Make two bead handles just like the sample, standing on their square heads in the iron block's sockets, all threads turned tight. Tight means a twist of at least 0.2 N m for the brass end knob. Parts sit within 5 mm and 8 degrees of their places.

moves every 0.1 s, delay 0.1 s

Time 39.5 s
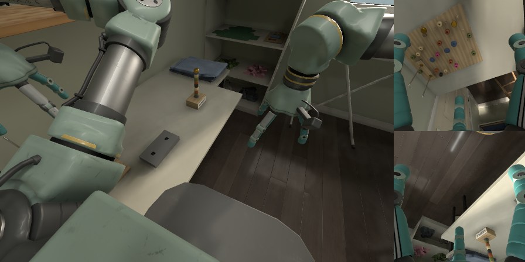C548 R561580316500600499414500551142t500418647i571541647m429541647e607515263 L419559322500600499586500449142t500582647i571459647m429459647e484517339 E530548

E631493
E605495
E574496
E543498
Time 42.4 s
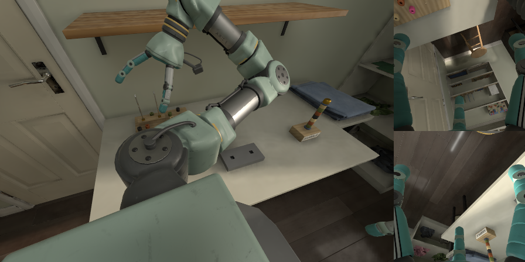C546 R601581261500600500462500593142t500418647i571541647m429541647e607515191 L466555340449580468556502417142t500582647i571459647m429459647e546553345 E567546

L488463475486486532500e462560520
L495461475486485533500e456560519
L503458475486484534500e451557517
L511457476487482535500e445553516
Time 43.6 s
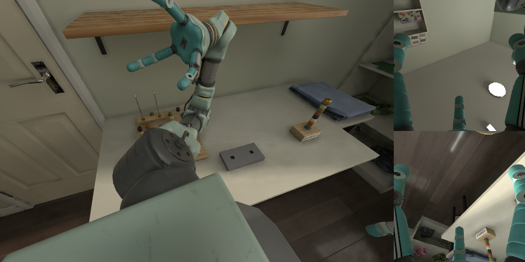C546 R601581261499600500462500593142t500418647i571541647m429541647e607515191 L485522320446487417567553448142t500582647i571459647m429459647e491595360 E567546

L563518483519477526500e440461518
L552525485528479519500e449442521
L544532488534481511500e458434520
L540543489535484500500e471439516
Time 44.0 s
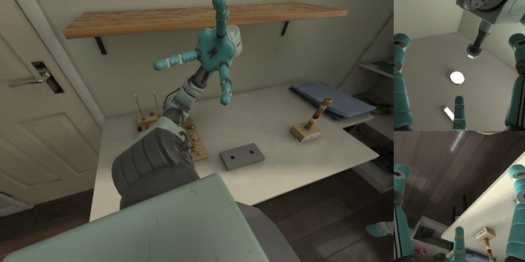C546 R602581261500600500462500593142t500418647i571541647m429541647e607515191 L503527315468487406559575470142t500582647i571459647m429459647e477587364 E567546

L539554488534489486500e487454511
L537562487532496474500e499467508
L535565490531502468500e507476506
L532565495531507465500e509480505
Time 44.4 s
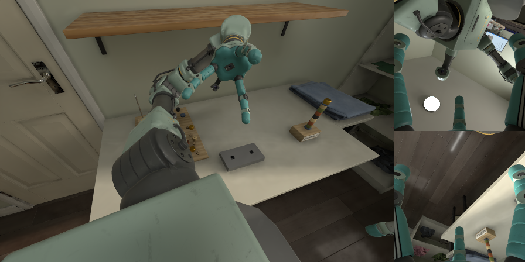C546 R602581261500600500462500593142t500418647i571541647m429541647e607515191 L517545312483526405569572508142t500582647i571459647m429459647e471570369 E567546

L528564501531511466500e509482504
L525561507531514467500e509483503
L521557512530517469500e508484502
L519552517529520471500e507485502
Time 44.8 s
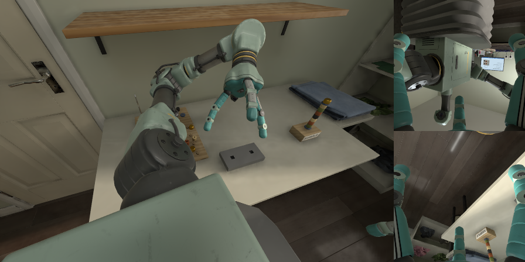C546 R601581261499600500462500593142t500418647i571541647m429541647e607515191 L525563312488556418588544517142t500582647i571459647m429459647e473566370 E567546

L516547522529522474500e506485502
L514543525528523477500e504486502
L511538527527524480500e502488502
L509533528526524482500e502488501
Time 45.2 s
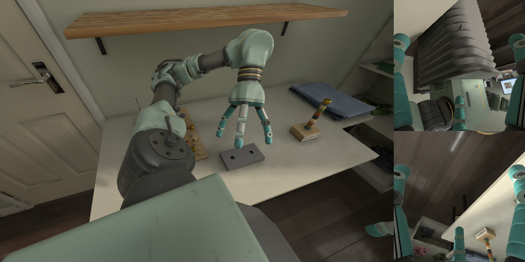C546 R601581261500600500462500593142t500418647i571541647m429541647e607515191 L531580319492580441599514505142t500582647i571459647m429459647e474561370 E567546

L508528528524524484500e500489501
L507523528523523487500e501490501
L506519527521522489500e500491501
L505516525520521491500e500492501
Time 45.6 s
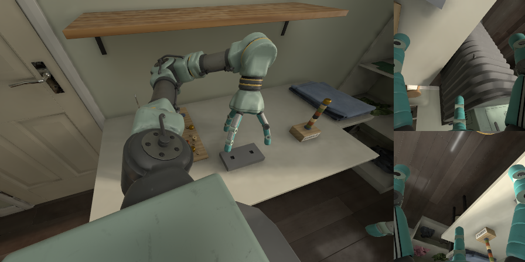C546 R601581261500600500462500593142t500418647i571541647m429541647e607515191 L534591329495594467598497479142t500582647i571459647m429459647e474557371 E567546

L504513524518520493500e500493501
L503510521516518494500e501493500
L502508519514516496500
L502506516513514497500
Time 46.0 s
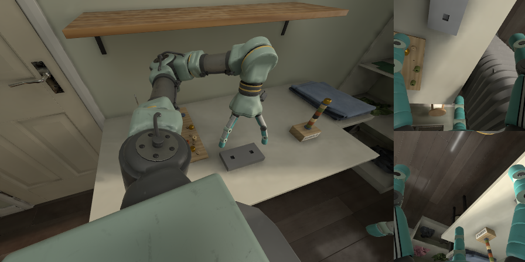C546 R601581261499600500462500593142t500418647i571541647m429541647e607515191 L536595337498599484592496461142t500582647i571459647m429459647e474555371 E567546

L501504514511512498500
L501503511509510498500
L501501508506507499500
L500500505504505499500
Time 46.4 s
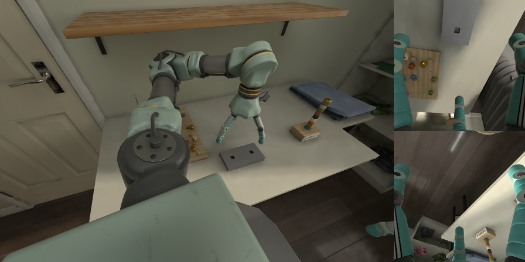C546 R601581261500600500462500593142t500418647i571541647m429541647e607515191 L536597342499600496585499448142t500582647i571459647m429459647e474554371 E567546

hold
hold
hold
hold
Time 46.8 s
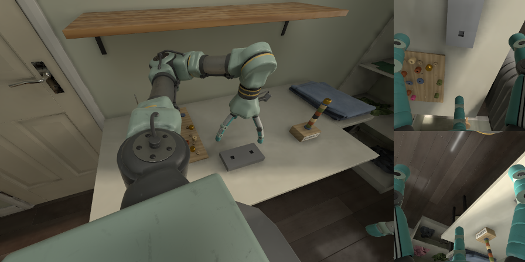C546 R601581261500600500462500593142t500418647i571541647m429541647e607515191 L536597344500600500583500444142t500582647i571459647m429459647e474554371 E567546

hold
hold
L499498498
hold
L499497497
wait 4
Le501497501
Re500500502 Le500492500
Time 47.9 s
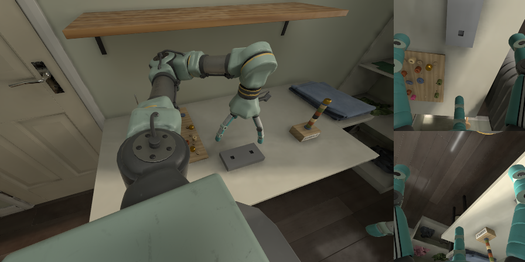C546 R601581261500600500462500593142t500418647i571541647m429541647e607515191 L536597343500600500583500444142t500582647i571459647m429459647e474554371 E567546

Le498489499
Le497487499
Le498487499
L499499499e498487499
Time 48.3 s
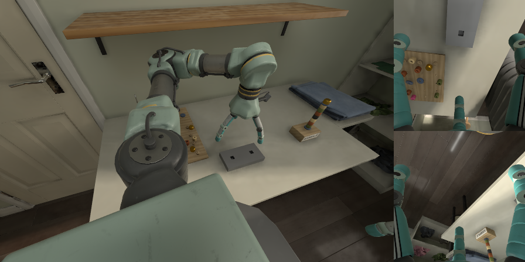C546 R601581261500600500462500593142t500418647i571541647m429541647e607515191 L536597343500600499583500444142t500582647i571459647m429459647e473551371 E567546

Le498487499
Le498486499
Le500484498
Le498485499
